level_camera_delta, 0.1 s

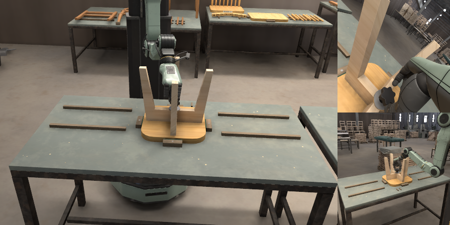R 36 626 1219, -2 100 -6, 17 -6 -98, 32, tips 14 19 148, 20 88 150, 8 52 89, -13 49 80. Base. Camera 753, 1 49 87, 100 -2 0

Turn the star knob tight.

R524500511506500486495t506505500i500500500m500500499r500500500 B500500500
